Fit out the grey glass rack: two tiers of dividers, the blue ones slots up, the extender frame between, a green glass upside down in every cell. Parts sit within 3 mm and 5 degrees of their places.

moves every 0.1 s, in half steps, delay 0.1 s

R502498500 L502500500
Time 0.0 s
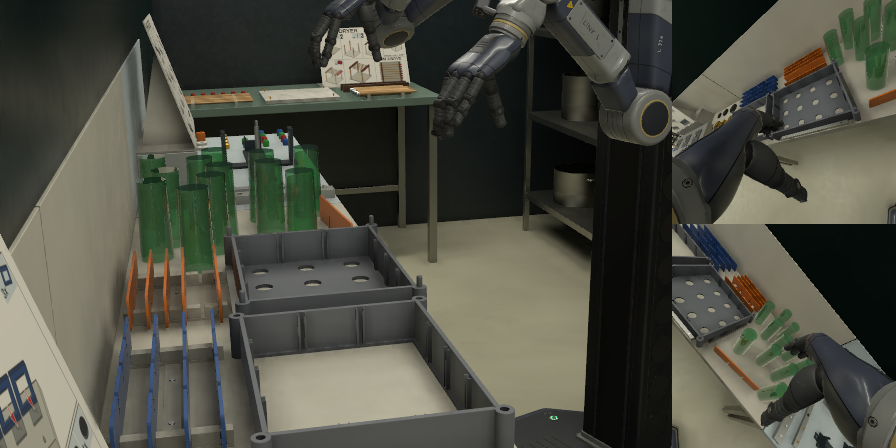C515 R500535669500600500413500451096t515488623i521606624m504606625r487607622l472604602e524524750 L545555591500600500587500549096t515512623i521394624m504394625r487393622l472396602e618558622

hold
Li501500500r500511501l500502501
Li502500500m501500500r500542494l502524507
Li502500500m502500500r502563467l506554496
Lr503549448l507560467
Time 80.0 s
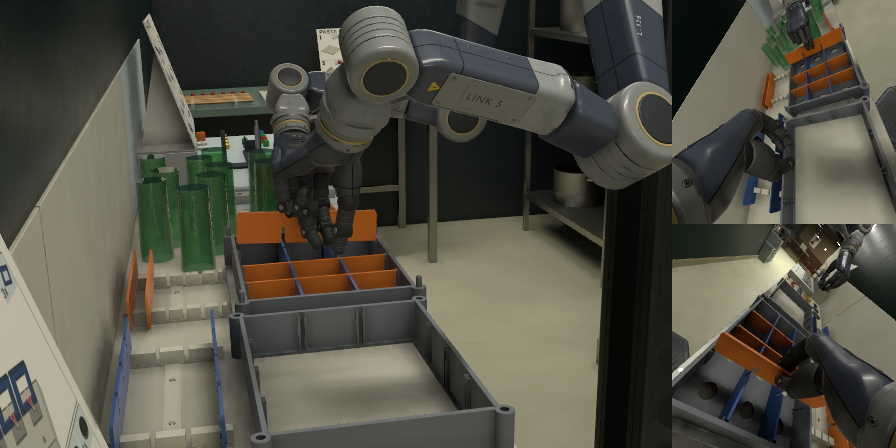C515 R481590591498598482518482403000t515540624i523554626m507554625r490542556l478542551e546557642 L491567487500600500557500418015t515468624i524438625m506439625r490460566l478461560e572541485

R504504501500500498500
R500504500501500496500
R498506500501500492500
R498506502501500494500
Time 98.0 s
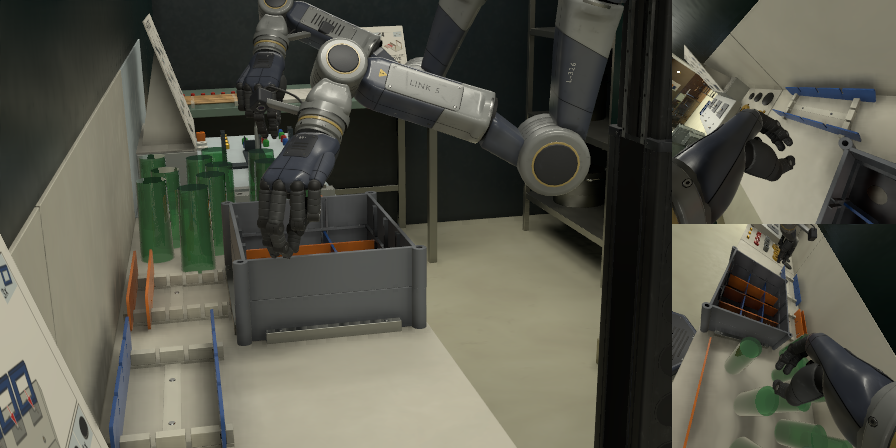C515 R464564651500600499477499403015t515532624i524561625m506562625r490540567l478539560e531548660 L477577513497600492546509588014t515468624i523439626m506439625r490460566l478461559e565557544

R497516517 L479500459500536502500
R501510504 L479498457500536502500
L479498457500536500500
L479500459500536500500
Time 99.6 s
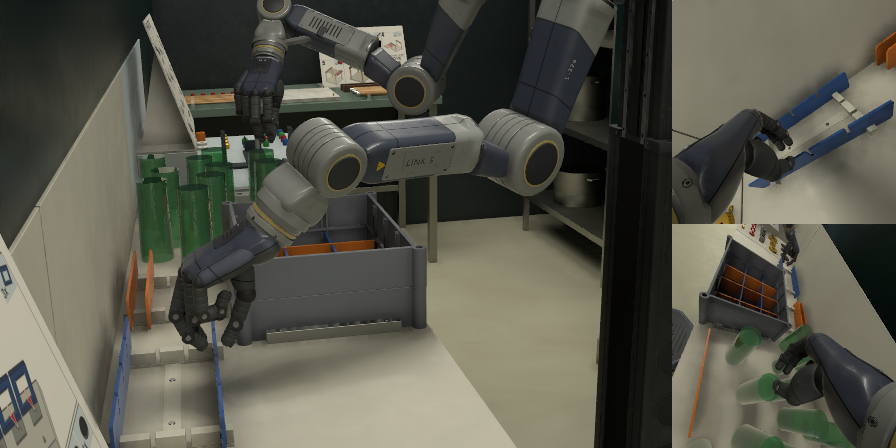C515 R462567654500600500474500403015t515532624i524561625m506562625r490540567l478539560e531548662 L458594483492600498598509517015t515468624i523438626m506439625r490460566l478461559e551553531

hold
L502500500
L502500500
hold
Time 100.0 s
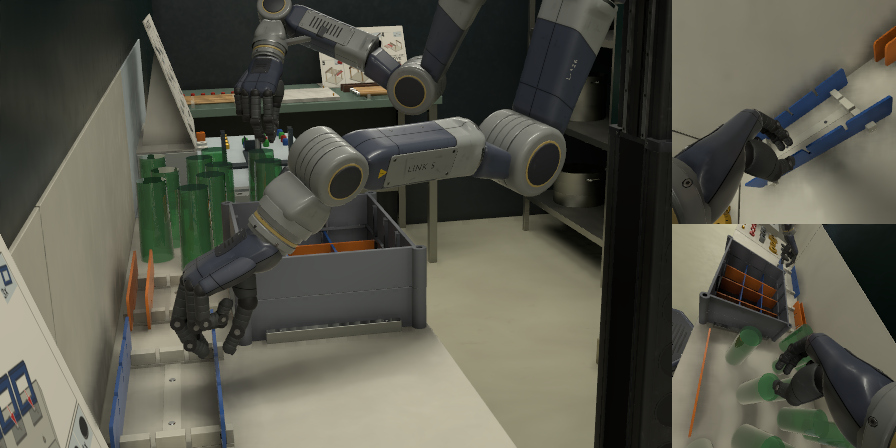C515 R463567654500600500474500403015t515532624i524561625m506562625r490540567l478539560e531548662 L459595483491600498598509517015t515468624i523438626m506439625r490460566l478461559e552553531

hold
L502498502
hold
hold
L502512500
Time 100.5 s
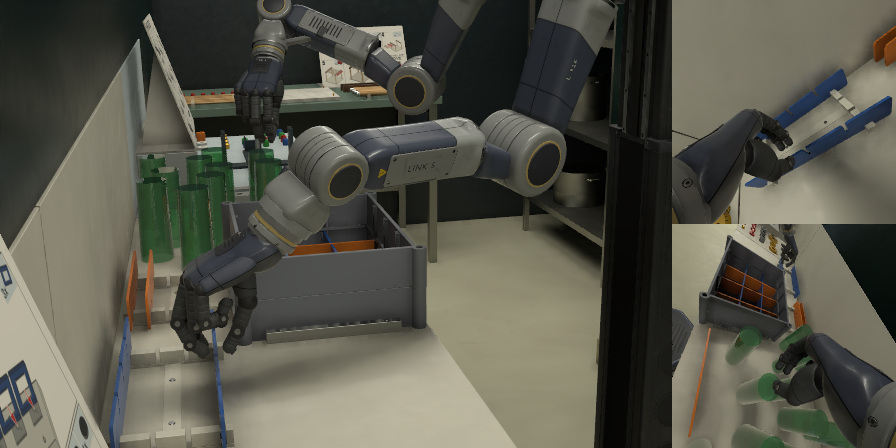C515 R463567654500600500474500403015t515532624i524561625m506562625r490540567l478539560e531548662 L459595484491600498598509517015t515468624i523438626m506439625r490460566l478461559e552553531

L502524500
L504528499
L504526499
L502522500
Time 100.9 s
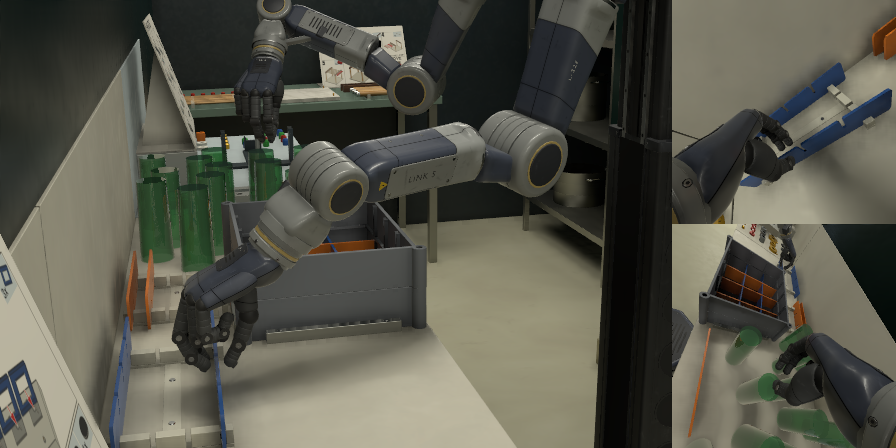C515 R462567654500600500474500403015t515532624i524561625m506562625r490540567l478539560e531548662 L459600484491600498598509517015t515468624i523438626m506439625r490460566l478461559e552554531

L502518500e492496503
L502510500
hold
hold
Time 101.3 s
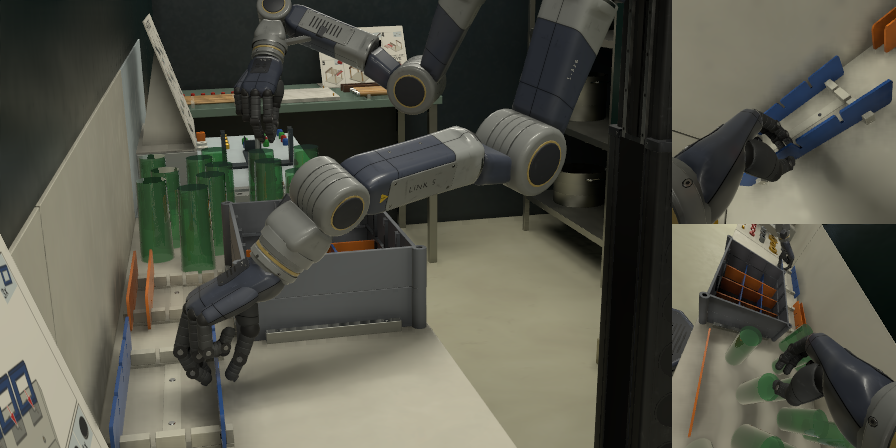C515 R462567654500600500474500403015t515532624i524561625m506562625r490540567l478539560e531548662 L459604484491600498598509517015t515468624i523438626m506439625r490460566l478461559e552553531

Lt500496500i500505500m500504500
Lt500495500m500505500
Lt500499500i500502499m500501500
Lt501495499i500504499m500503499l501500500
Lt500498500i500504500m500504500
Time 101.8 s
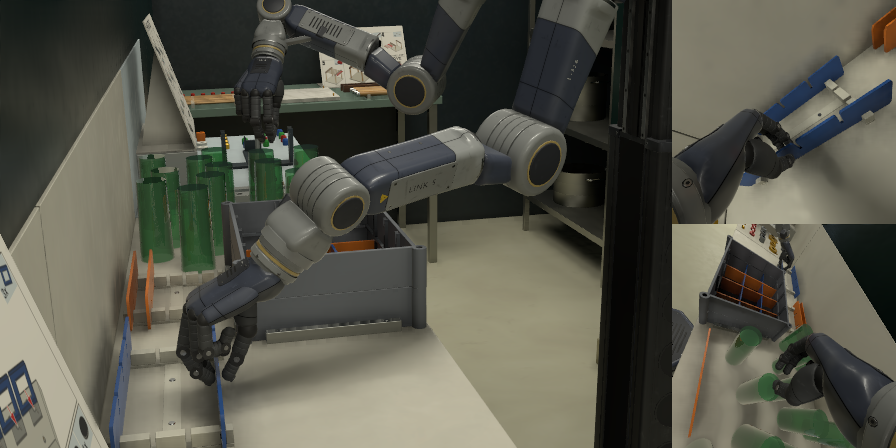C515 R463567654500600500474500403015t515532624i524561625m506562625r490540567l478539560e531548662 L459604484491600498598509517007t515464624i523443626m506442625r490460566l478461559e552553531

Lt500497500i500504500m500505500
Lt500501500i500505500m500505500
Lt500497499i500502499m500501499
Lt501490497i499504498m499503498r500499498l500500499
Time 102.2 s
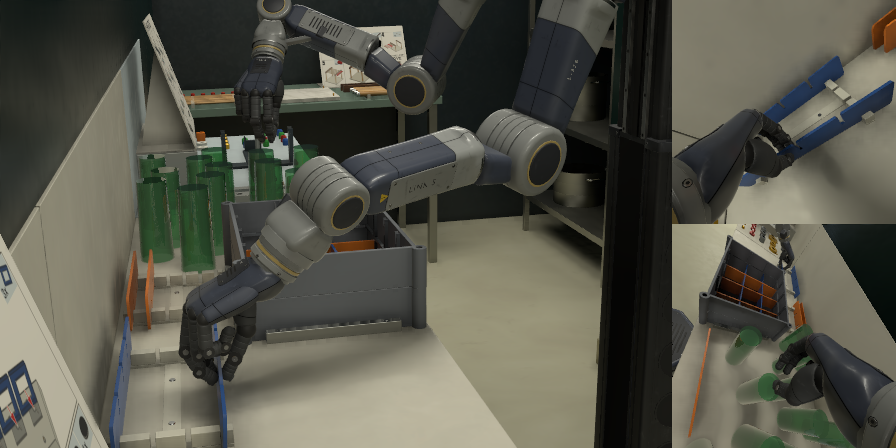C515 R463567654500600500474500403015t515532624i524561625m506562625r490540567l478539560e531548662 L459603484491600498598509517002t515463624i524446626m507446626r490460566l479461559e552553531

Lt502483494i498505497m499505497r500500497l500500497
Lt502483494i498507497m499506497r500500497
Li498508497m500507496r500500497l501499498
Lr500500497l501499498
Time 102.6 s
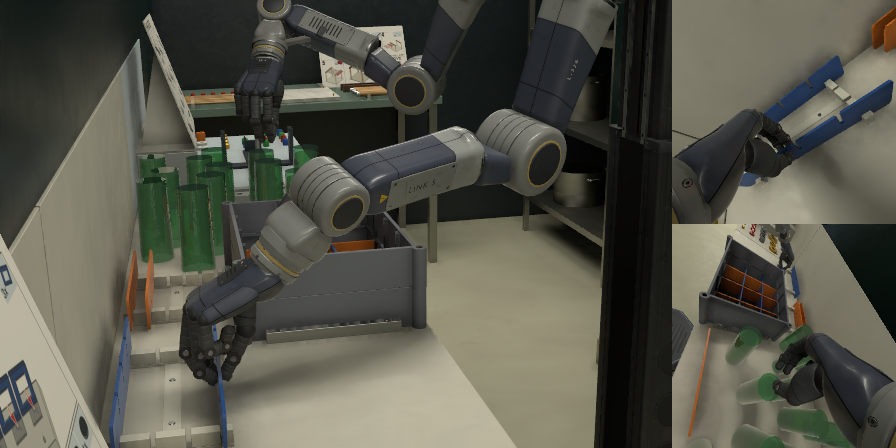C515 R462567654500600500474500403015t515532624i524561625m506562625r490540567l478539560e531548662 L459604484491600498598509517000t515461624i523447625m506446625r490460563l479461557e552553531

Ll501499498
Lr500500497l500500498
L502496500
L502482500r500499497l500500498
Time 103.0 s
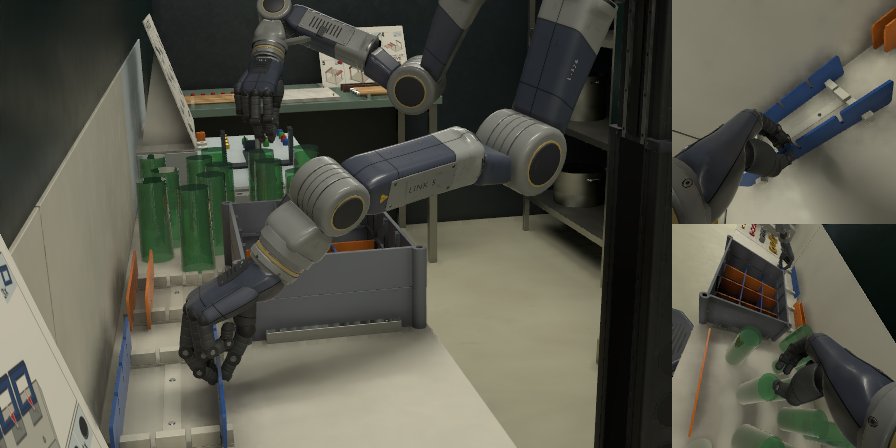C515 R462567654500600500474500403015t515532624i524561625m506562625r490540567l478539560e531548662 L459604484491600498598509517000t515461624i523447625m507447625r490460559l479460554e552553531

L502466500
L502446500
L502432500m499507497r500499499l500499499
L502438500
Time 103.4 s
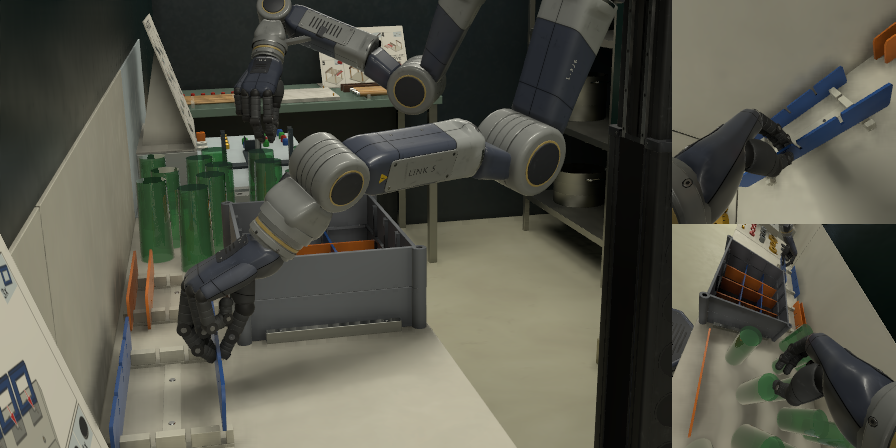C515 R462567654500600500474500403015t515532624i524561625m506562625r490540567l478539560e531548662 L459595483491600498598509517000t515461624i523447625m507447625r490459557l479459552e552553532

L502456500
L502476500502500500500r499499499
hold
hold
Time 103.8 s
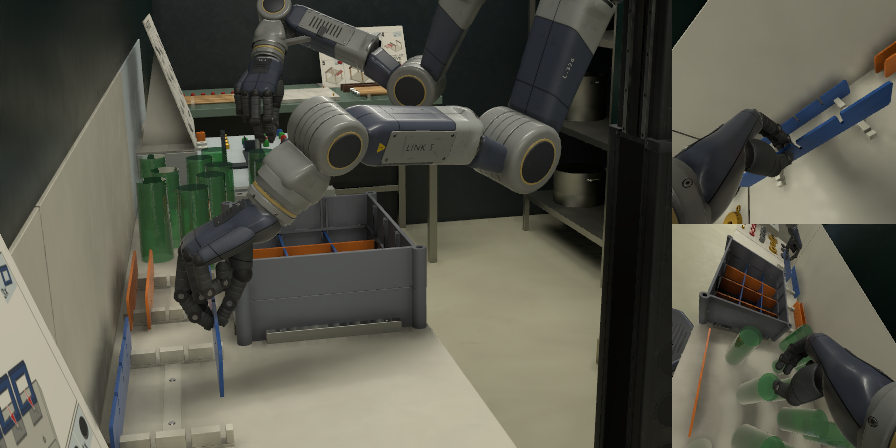C515 R463567654500600500474500403015t515532624i524561625m506562625r490540567l478539560e531548662 L459587484491600499598509517000t515461624i523447625m507447625r490458556l478459551e550553531

hold
hold
L502482502
L503464504
L505442517
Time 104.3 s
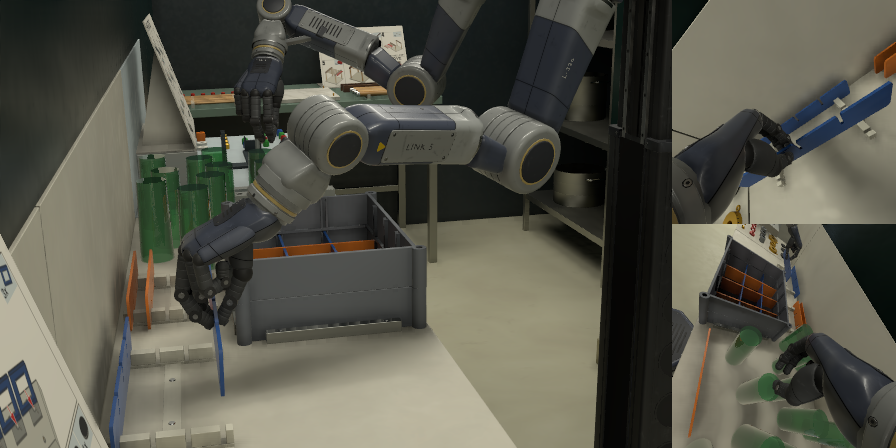C515 R462567654500600500474500403015t515532624i524561625m506562625r490540567l478539560e531548662 L459586484491600499598509517000t515461624i523447625m507447625r490458556l478458551e550552531

L510432535
L514440561
L520460582
L522480598
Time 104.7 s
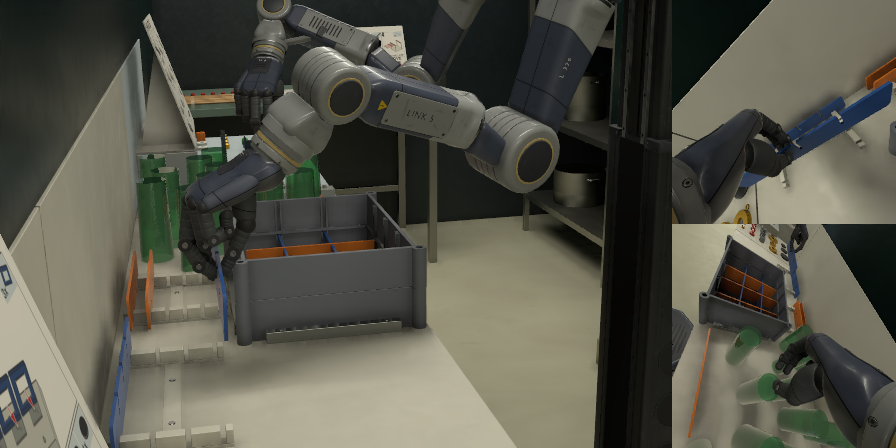C515 R462567654500600500474500403015t515532624i524561625m506562625r490540567l478539560e531548662 L460573491491600499598509517000t515461624i523447625m507447625r490458556l478458551e551553533

L523492604
L523498604502502498500
L523500604
L521500604502500500500
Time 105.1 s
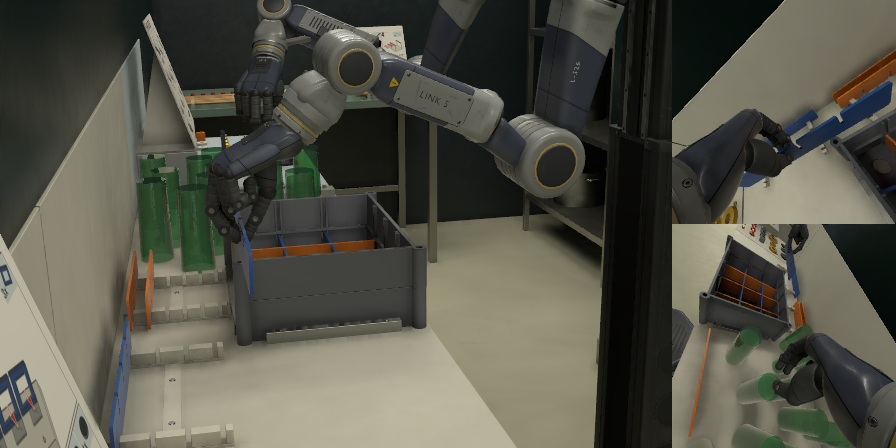C515 R463567655500600500474500403015t515532624i524561625m506562625r490540567l478539560e531548662 L465571513491600499598509517000t515461624i523447625m507447625r490458556l478458551e561556538

L523500604502500500500
L523500604
L523498606
L523498604
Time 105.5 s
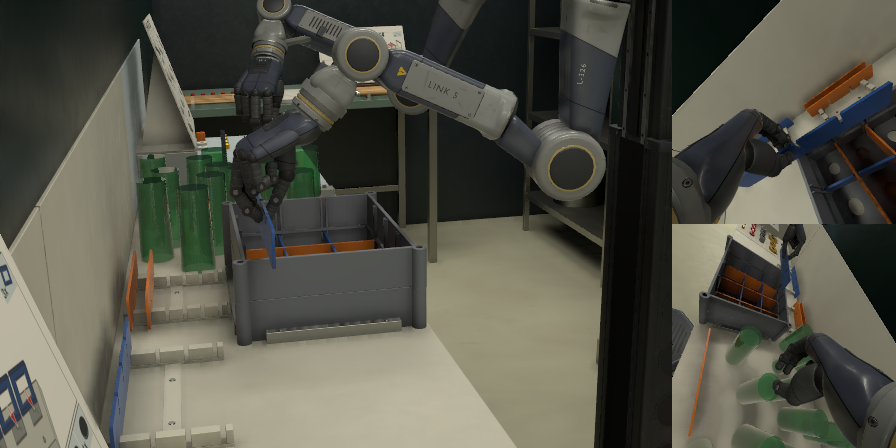C515 R462567655500600500474500403015t515532624i524561625m506562625r490540567l478539560e531548662 L470571536492600499598508517000t515461624i523447625m507447625r490458556l478458551e569558539

L523500602
L521500590502500500500
L516502574
L512510547
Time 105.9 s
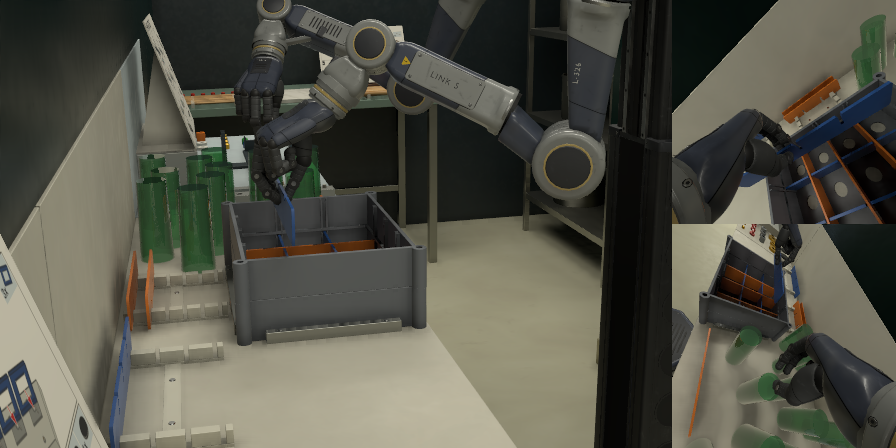C515 R462567655500600500474500403015t515532624i524561625m506562625r490540567l478539560e531548662 L474571558492600500598508517000t515461624i523447625m507447625r490458556l478458551e571558541

L506518523
L503514508502502500500
hold
hold
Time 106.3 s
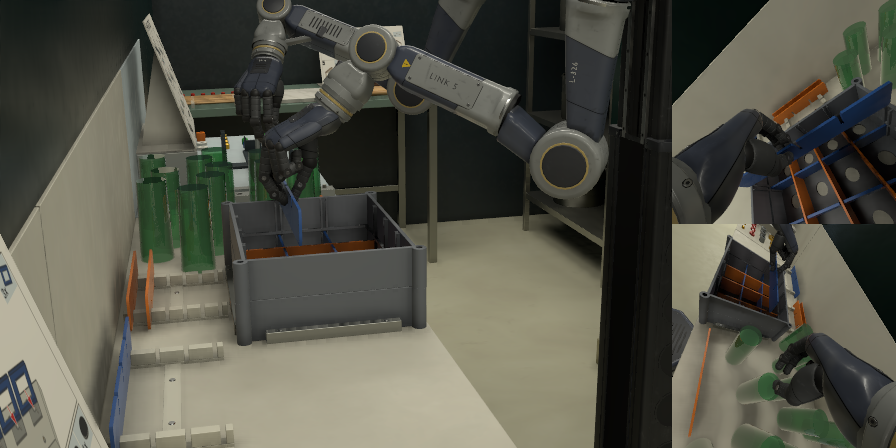C515 R462567655500600500474500403015t515532624i524561625m506562625r490540567l478539560e531548662 L476574566492600500598508516000t515461624i523447625m507447625r490458556l478458551e571558541

hold
hold
hold
L503498495
hold
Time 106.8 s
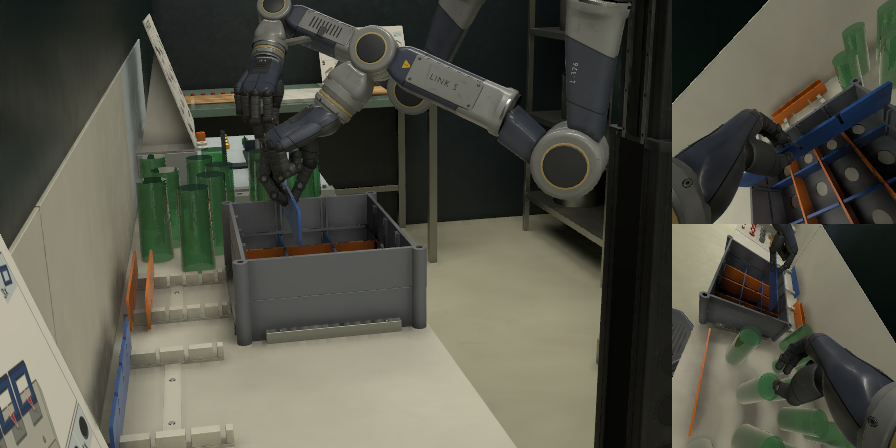C515 R462567655500600500474500403015t515532624i524561625m506562625r490540567l478539560e531548662 L476574565492600501598508516000t515461624i523447625m507447625r490458556l478458551e571558541

hold
hold
L502500500496500499500
L502500502491500497500
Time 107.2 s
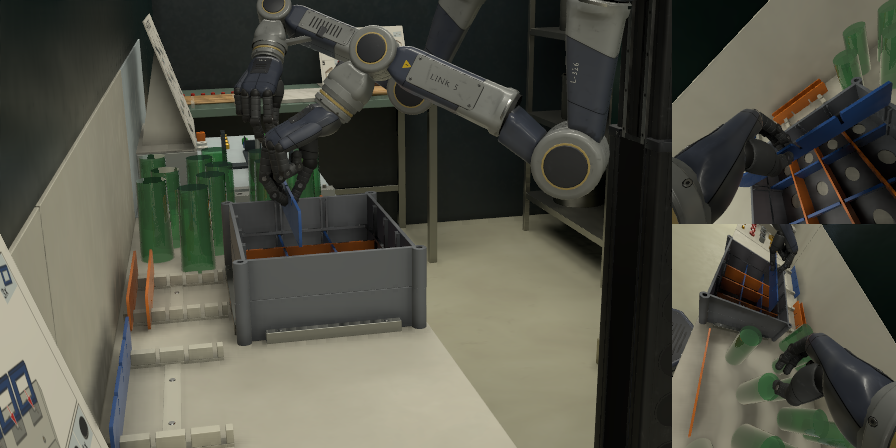C515 R462567655500600500474500403015t515532624i524561625m506562625r490540567l478539560e531548662 L476574565492600500598508516000t515461624i523447625m507447625r490458556l478458551e571558541

L502502502492500499500
L500506500
L502510500
L502508500
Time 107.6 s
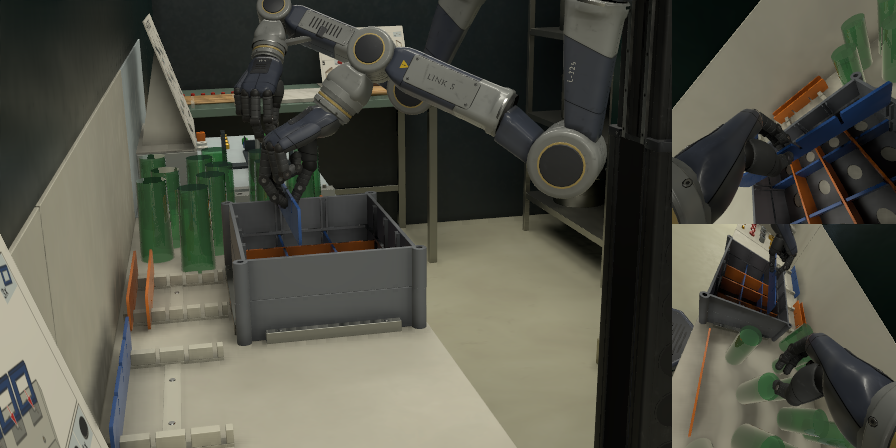C515 R462567655500600500474500403015t515532624i524561625m506562625r490540567l478539560e531548662 L475575565493600496598508516000t515461624i523447625m507447625r490458556l478458551e570558541

L502506500
L502506500502500500500
L502506500504500499500
L504504497504500501500
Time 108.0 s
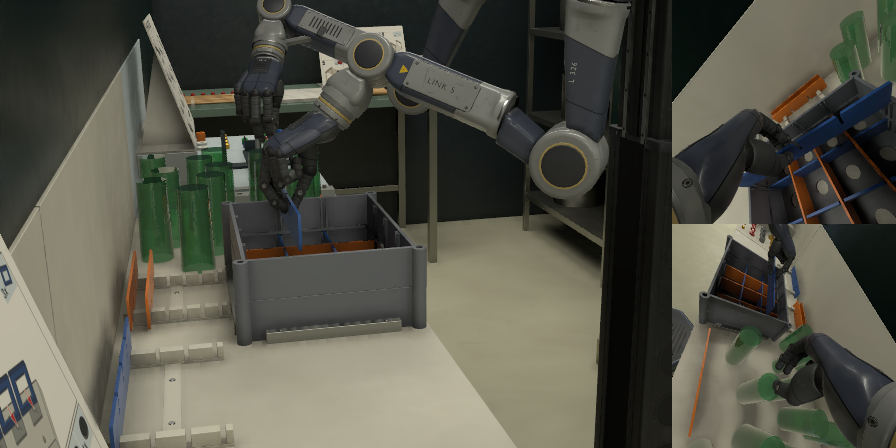C515 R462567655500600500474500403015t515532624i524561625m506562625r490540567l478539560e531548662 L475577566493600497598507516000t515461624i523447625m507447625r490458556l478458551e571558541

L503506495506500501500
L503508495506500501500
L503508495
L501508496
